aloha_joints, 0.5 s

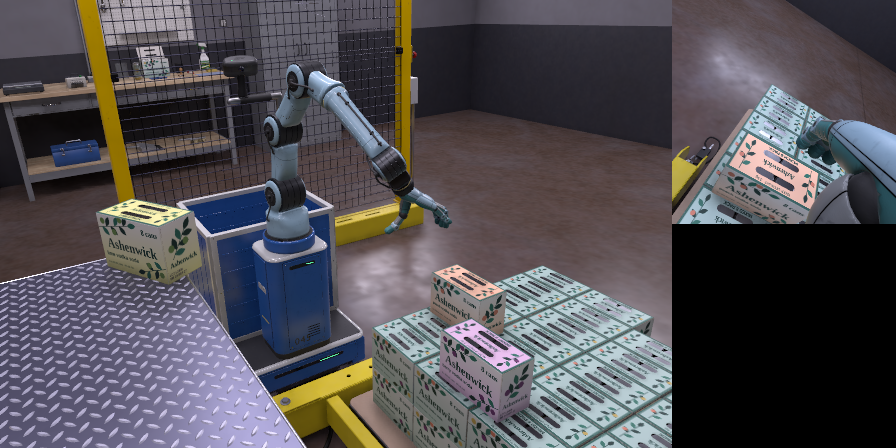R joints -7 5 28 90 39 60 -99, 792 184 830, -8 -6 -100, 6 100 -7, 114, tips 18 -37 129, 25 149 130, 5 149 131, -15 150 127, -35 145 104. Camera 2004 -750 1485, -81 44 -38, 49 87 -4
[-0.131, 0.089, 0.480, 1.578, 0.684, 1.055, -1.723, 1.00, 0.018, -0.037, 0.129, 0.025, 0.149, 0.130, 0.005, 0.149, 0.131, -0.015, 0.150, 0.127, -0.035, 0.145, 0.104]

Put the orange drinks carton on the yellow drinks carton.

[-0.307, 0.278, 0.504, 1.435, 0.739, 0.964, -1.733, 1.00, 0.018, -0.037, 0.129, 0.025, 0.149, 0.130, 0.005, 0.150, 0.132, -0.015, 0.150, 0.126, -0.035, 0.145, 0.104]
